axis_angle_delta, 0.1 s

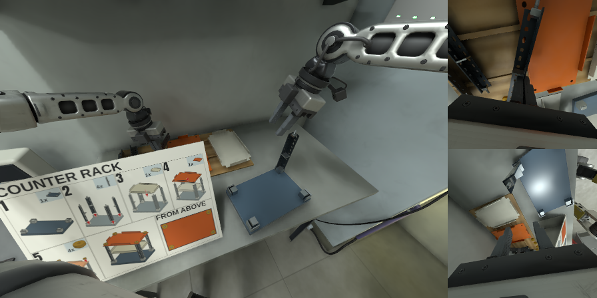R 508 -48 257, -1 33 -95, -92 -37 -12, 44. L 470 367 93, 1 -16 -99, 17 -97 16, 1. Base. Camera 120 19 509, 70 17 -69, 23 -97 0

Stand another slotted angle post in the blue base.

right position: -2.3 4.6 0.3; rotation: 0.76 0.27 -0.59 16.9
left position: -0.4 -3.2 1.0; rotation: -0.33 -0.21 -0.92 16.3; gripper: 0.0
base: 0.0 0.0 0.0
